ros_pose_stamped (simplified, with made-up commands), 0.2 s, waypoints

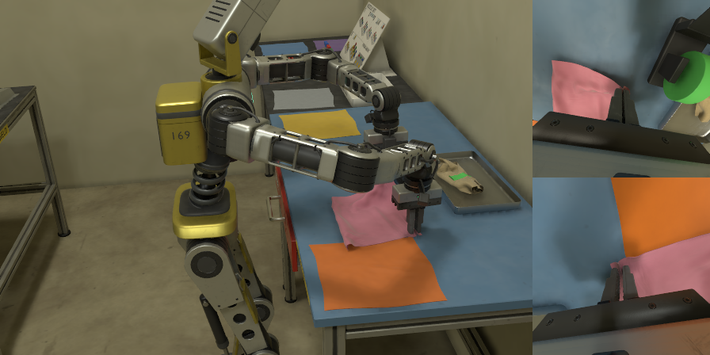R 493 -176 894, 0 4 -100, -99 -10 0, 7. L 466 21 961, 0 -5 -100, 100 5 0, 2. Base. Camera 67 -1479 1713, 4 90 -44, 100 -7 -6
right_pose: {position: {x: 0.4926, y: -0.1756, z: 0.8939}, orientation: {x: -0.742, y: 0.670, z: 0.013, w: 0.012}}
right_gripper: {position: 0.0075}
left_pose: {position: {x: 0.4662, y: 0.0207, z: 0.9609}, orientation: {x: 0.690, y: 0.724, z: -0.016, w: 0.017}}
left_gripper: {position: 0.0015}
base: {forward: 0.0000, left: 0.0000, turn_left: 0.000}

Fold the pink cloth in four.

right_pose: {position: {x: 0.4919, y: -0.1757, z: 0.8918}, orientation: {x: -0.742, y: 0.670, z: 0.014, w: 0.011}}
right_gripper: {position: 0.0085}
left_pose: {position: {x: 0.4663, y: 0.0206, z: 0.9608}, orientation: {x: 0.690, y: 0.723, z: -0.016, w: 0.017}}
left_gripper: {position: 0.0000}
